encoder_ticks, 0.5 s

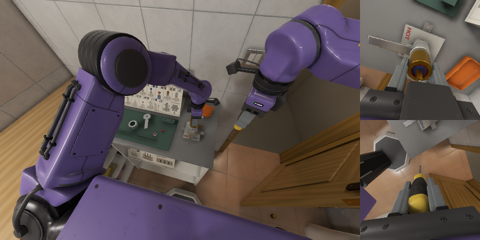R joints 145 40 67 114 98 108 -40, 377 -118 357, 0 0 -100, 94 -33 0, 30. L joints 134 -13 24 88 3 -54 146, 509 32 120, -1 0 -100, 99 15 -1, 45. Torso joints 798. Base. Head 14 54. Camera 121 17 654, 56 14 -81, 25 -97 0
3700,2502,2808,3348,3168,3277,1591,30,3578,1906,2316,3053,2085,1434,3708,45,798,0,0,2048,2210,2668

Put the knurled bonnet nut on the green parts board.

3701,2504,2809,3349,3168,3278,1591,20,3603,1875,2290,3060,2146,1440,3854,35,797,0,0,2048,2208,2667
